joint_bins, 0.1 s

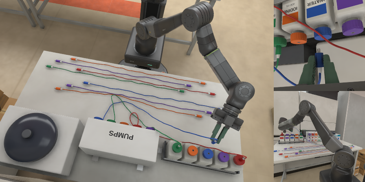R joints -46 50 57 -63 58 -89, 711 389 201, 81 -24 -53, 29 96 -1, 14. Torso joints 347. Base. Camera 967 61 972, -46 -4 -89, -20 98 6

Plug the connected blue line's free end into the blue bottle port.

130 132 123 127 126 126 0 128 128 128 128
